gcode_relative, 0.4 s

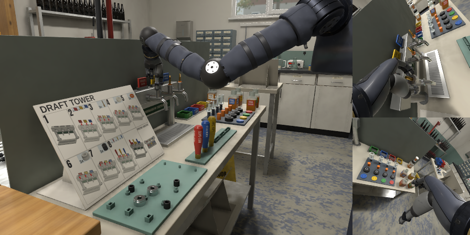R 419 -379 1226, 0 0 -100, 100 0 0, 96, tips 15 -12 123, 21 106 124, 4 106 125, -13 107 122, -28 104 102. L 617 387 1069, 0 1 -100, -72 69 1, 35, tips 16 -21 124, 24 -72 125, 5 -71 125, -9 -41 57, -21 -40 53. Base. Camera -282 1059 1233, 73 -63 -26, -65 -76 0

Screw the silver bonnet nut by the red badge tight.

T2 G91 G1 X-0.9 Y-0.4 Z0.0 A-0.2 B-0.1 C46.8 S34.0
T2 M100 (thumb) -1.2 -3.8 0.0
T2 M100 (index) 0.0 2.8 0.1
T2 M100 (middle) 1.2 2.1 0.0
T2 M100 (ring) 0.1 1.1 6.6
T2 M100 (little) 1.1 2.4 5.2
